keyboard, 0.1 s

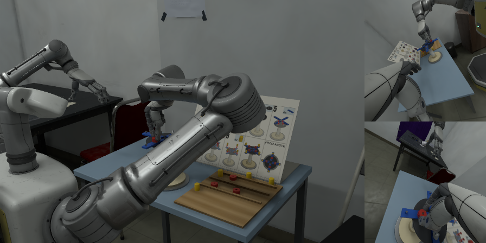R -110 423 1146, 1 100 -1, -45 2 89, 7, tips 16 34 134, 16 68 135, 7 47 69, -11 45 61. L -411 377 1430, 0 100 -1, -93 0 38, 104, tips 6 35 118, 25 -136 118, 7 -137 118, -12 -138 114. Base. Camera 611, -1 31 95, 100 5 0

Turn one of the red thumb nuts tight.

R> e11 x7
